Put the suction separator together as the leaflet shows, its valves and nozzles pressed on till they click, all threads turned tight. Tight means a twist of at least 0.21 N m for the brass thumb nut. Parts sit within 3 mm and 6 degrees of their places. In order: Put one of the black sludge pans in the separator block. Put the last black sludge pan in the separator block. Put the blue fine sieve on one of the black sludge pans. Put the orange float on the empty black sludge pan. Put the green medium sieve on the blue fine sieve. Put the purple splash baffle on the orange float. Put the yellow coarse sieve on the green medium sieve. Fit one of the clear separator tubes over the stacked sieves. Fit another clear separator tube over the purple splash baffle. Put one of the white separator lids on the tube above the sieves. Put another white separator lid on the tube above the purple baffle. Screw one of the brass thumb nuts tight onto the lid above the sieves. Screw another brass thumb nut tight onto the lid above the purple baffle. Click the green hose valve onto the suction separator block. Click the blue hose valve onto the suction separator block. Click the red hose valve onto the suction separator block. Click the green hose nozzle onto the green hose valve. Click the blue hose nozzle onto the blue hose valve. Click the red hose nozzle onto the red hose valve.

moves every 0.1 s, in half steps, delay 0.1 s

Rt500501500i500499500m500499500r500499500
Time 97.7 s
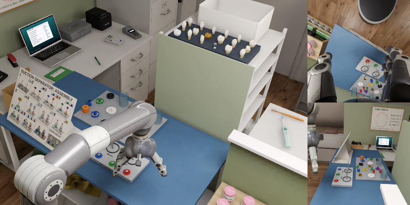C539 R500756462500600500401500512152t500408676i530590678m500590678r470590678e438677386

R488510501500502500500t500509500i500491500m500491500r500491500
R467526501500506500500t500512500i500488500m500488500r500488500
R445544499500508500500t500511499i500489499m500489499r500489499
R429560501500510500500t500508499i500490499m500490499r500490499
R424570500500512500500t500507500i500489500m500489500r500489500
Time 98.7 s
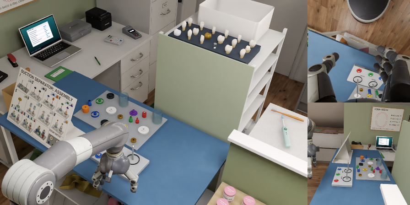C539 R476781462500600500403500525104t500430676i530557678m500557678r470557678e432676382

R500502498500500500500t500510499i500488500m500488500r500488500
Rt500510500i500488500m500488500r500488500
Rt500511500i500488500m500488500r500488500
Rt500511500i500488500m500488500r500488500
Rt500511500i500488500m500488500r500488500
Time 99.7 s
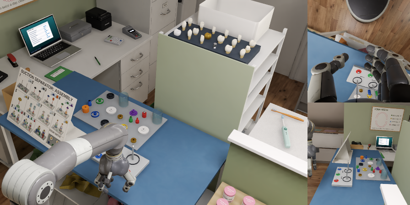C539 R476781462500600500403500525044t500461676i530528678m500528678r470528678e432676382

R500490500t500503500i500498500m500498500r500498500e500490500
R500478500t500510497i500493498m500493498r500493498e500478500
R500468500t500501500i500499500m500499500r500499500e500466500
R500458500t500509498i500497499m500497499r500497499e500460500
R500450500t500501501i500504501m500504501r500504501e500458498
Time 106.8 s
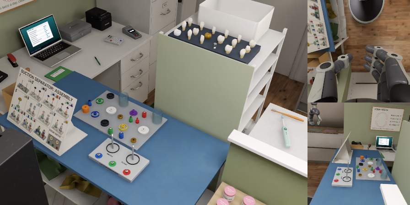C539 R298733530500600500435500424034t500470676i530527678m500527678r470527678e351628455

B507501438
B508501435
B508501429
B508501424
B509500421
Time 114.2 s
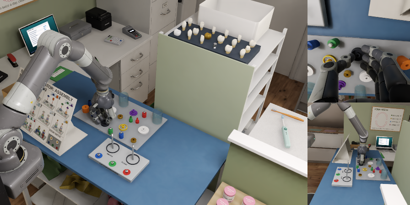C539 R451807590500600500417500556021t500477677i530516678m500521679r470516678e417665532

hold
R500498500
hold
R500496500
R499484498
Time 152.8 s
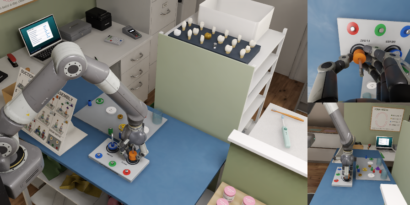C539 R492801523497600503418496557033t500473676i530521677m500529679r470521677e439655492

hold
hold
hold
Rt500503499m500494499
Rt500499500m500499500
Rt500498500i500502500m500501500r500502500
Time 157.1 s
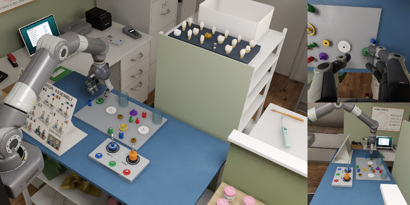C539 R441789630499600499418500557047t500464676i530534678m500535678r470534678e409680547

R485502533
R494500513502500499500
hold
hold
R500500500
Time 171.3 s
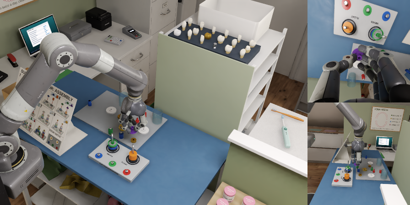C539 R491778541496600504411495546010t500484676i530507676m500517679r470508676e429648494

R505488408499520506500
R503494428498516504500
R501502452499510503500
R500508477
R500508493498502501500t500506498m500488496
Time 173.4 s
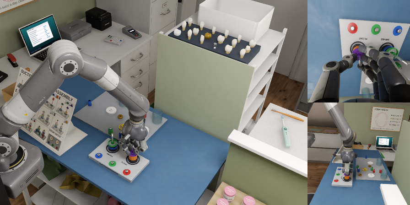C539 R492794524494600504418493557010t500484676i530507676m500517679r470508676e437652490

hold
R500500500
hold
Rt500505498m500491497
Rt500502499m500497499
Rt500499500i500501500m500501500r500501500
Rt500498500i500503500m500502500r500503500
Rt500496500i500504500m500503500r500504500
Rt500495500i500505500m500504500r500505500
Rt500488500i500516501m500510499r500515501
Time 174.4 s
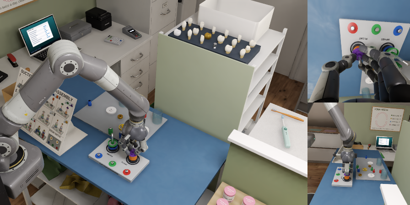C539 R492794524494600504418493557017t500480676i530510676m500520680r470511676e437652490

R500500500501500502500t500490500i500516502m500508499r500515502
Ri500513502m500505499r500513502
Ri500507501
hold
hold
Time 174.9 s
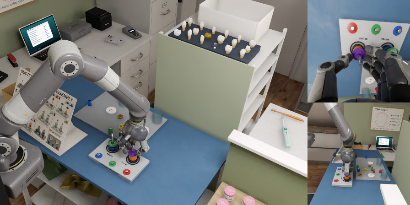C539 R492794524493600505418492557034t500470676i530527678m500528678r470527678e437652490

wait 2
R499496498
R499474498
R498448501
R497422507
R493414516
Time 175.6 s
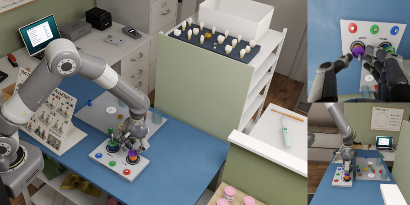C539 R492786524494600505418492557034t500470676i530527678m500528678r470527678e431647488

R487452548499500498500
R479502581496500498500
R475532600496500498500
R473540601498500497500
R473538594498500497500
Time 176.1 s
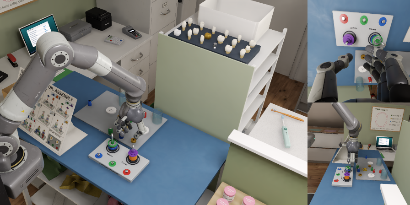C539 R488780540495600503418494557034t500470676i530527678m500528678r470527678e428647495

R473538594498500497500
R473540597e497534568
R473540597500500496500e495538569
R473538594e495540564
R474534588498500497500e494542560
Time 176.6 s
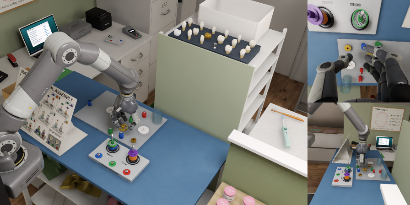C539 R480792568498600501418498557034t500470676i530527678m500528678r470527678e429659516

R480528571e494534548
R487520548501500497500
R493510523
hold
R500500500
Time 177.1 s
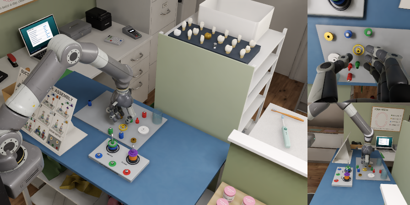C539 R476798583500600500418500557034t500470676i530527678m500528678r470527678e428665524

hold
hold
R502522499
R501542497
R499550498
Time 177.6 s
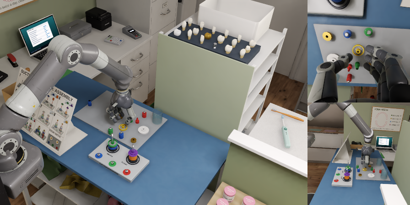C539 R476803582500600500418500557034t500470676i530527678m500528678r470527678e429668525

R500540500
R500522500
R500508500
hold
hold
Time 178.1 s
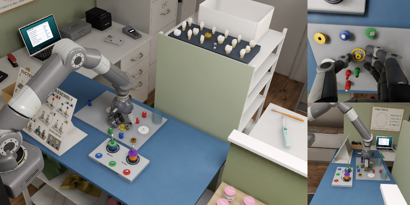C539 R476808582500600500418500557034t500470676i530527678m500528678r470527678e431671527

hold
Rt500509500i500492500m500491500r500491500
Rt500513500i500488500m500487500r500488500
Rt500513500i500488500m500487500r500488500
Rt500503499i500498499m500497499r500498499
Rt500505497i500501499m500496498r500500499
Rt500508496i500500499m500494497r500500499
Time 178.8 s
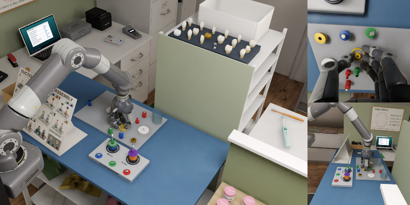C539 R476808582500600500418500557021t500478677i530516678m500522680r470516678e431671527

R500500500r500499499
hold
R500498500
R500496500
R499484498t500507497
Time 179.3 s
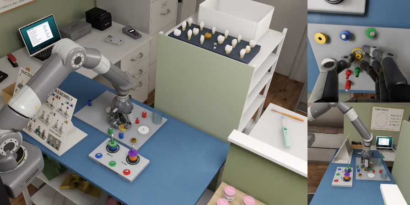C539 R476808582500600500418500557021t500479676i530517677m500523679r470516677e431671527

R499466498
R499442494
R496424486
R492416472
R489418455
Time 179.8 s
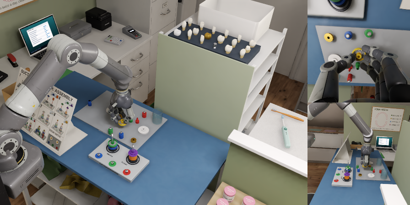C539 R476796581501600501418500557021t500480675i530517677m500524680r470516677e427663522

R488430442499500503500
R484444428500500504500
R480458418
R479470412
R478480410499500503500
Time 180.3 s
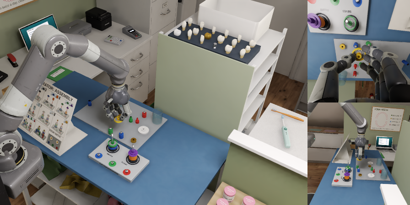C539 R472778564499600501418499557021t500480675i530517677m500524680r470516677e420647507

R481486411500500504500
R484494425
R486504447
R491510470
R498510489
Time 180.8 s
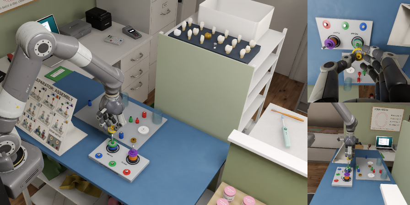C539 R466776543498600502418497557021t500480675i530517677m500524680r470516677e414639494

R502508499
hold
hold
hold
hold
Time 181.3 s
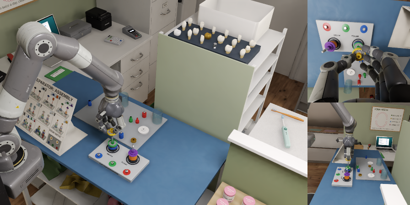C539 R466777541497600502418497557021t500480675i530517677m500524680r470516677e414639494

R500506500503500501500
R500512500506500499500
R501518497
R501526497
R500542500
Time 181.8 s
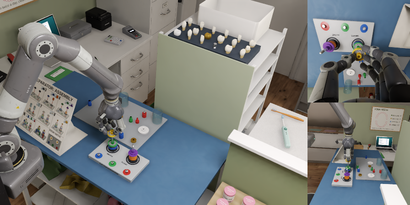C539 R466781541498600504418496557021t500480675i530517677m500524680r470516677e416640495

R500554500
R500548500
R499534498
R499516498
R500506500
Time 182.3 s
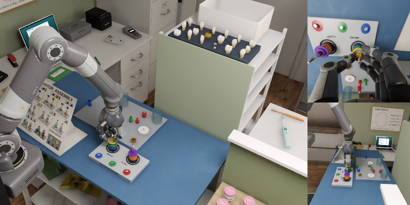C539 R466792541498600504418496557021t500480675i530517677m500524680r470516677e422645498

hold
hold
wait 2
Rt500503499i500502500m500494498r500502501
Rt500492500i500512501m500504498r500513501
Rt500479501i500523501m500513499r500523502
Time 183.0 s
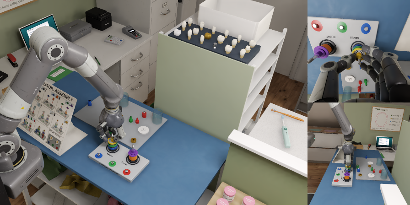C539 R466792541498600504418496557021t500480675i530517677m500524679r470517677e422645499

Rt500475501i500523501m500518499r500523501
Ri500517500m500516500r500517500
hold
hold
Ri500501500
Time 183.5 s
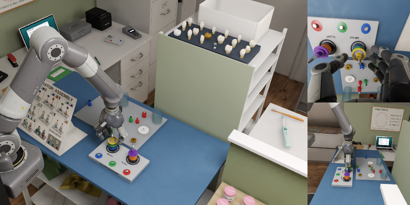C539 R466792541498600504418496557065t500455676i530543678m500543678r470543678e422645499

hold
hold
R500496512
R501488532
R504486561e493510530
R506490586e495518545
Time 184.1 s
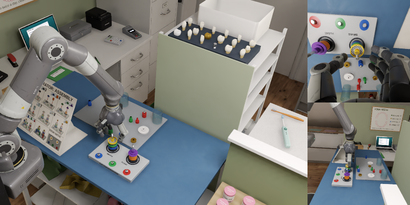C539 R467790546498600504418496557065t500455676i530543678m500543678r470543678e422645500

R507494599499498498500
R508498601
R507498604
R507498604501500497500
R507500604
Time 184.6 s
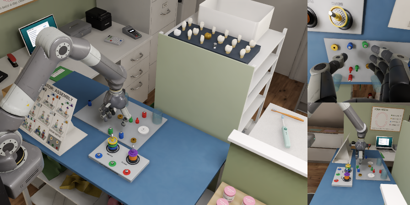C539 R469789576499600503417497556065t500455676i530543678m500543678r470543678e422655517

R507500604
R509500602501498497500
R509500602
R506500602
R507502604501500497500
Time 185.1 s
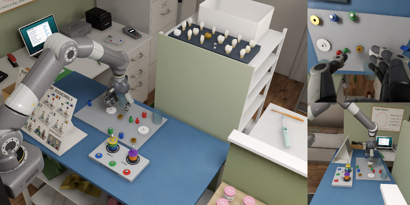C539 R471789602500600503417499555065t500455676i530543678m500543678r470543678e423666529

R509502598
R507500592
R507500580
R506500564501498497500
R503500547
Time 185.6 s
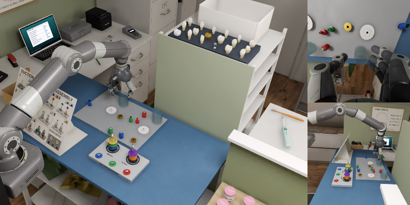C539 R473789628501600502416500555065t500455676i530543678m500543678r470543678e423692545

R503500524
R501500506
hold
hold
hold
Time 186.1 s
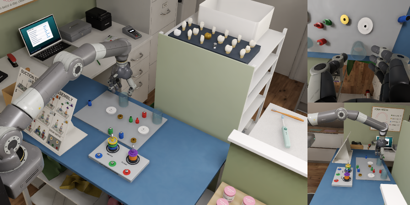C539 R473789631502600502416500555065t500455676i530543678m500543678r470543678e423696547

R500516500
R503534501
R503540501
R501534502
R500528500502500499500
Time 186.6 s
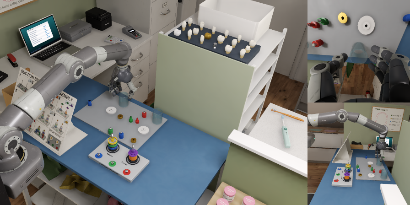C539 R474796631502600502416500555065t500455676i530543678m500543678r470543678e424700548

R500524500
R500516500
hold
R500500500
hold
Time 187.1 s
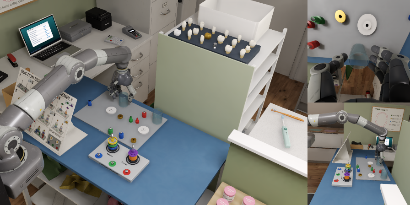C539 R474800632502600503416500555065t500455676i530543678m500543678r470543678e424702548

hold
Rt500504500i500496500m500496500r500496500
R499500498t500507500i500494500m500494500r500494500
Rt500504500i500498500m500498500r500498500
Rt500503500i500497500m500497500r500497500
Rt500505500i500495500m500495500r500495500
hold
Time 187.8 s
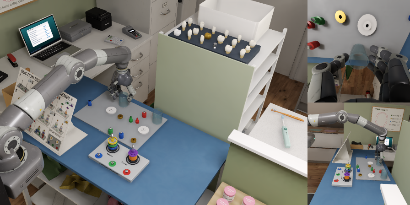C539 R474801631502600503416500555057t500459676i530540678m500539678r470540678e424702548

Rt500500499i500495500m500495500r500495500
Rt500502500i500499500m500498500r500500499
Rt500506499i500499500m500496499r500499500
Rt500511498i500497499m500495499r500498499
R501498497
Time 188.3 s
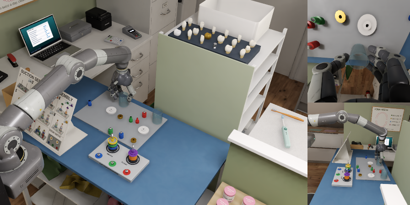C539 R474800631502600503416500555052t500461676i530534678m500537679r470535678e424702548

R498486482t500510498i500496499m500492498r500496499
R497472464m500489498
R494460440r500497500
R494458422501500502500i500498500m500488498
R493458413
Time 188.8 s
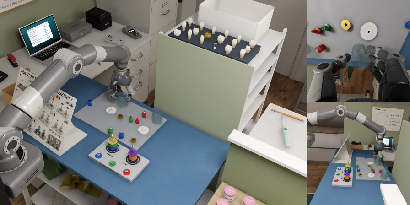C539 R473794622502600504416500555051t500465675i530530677m500539679r470530677e424682540

R493460408499502503500
R492462406
R492462406e483426445
R493462408
R493462408
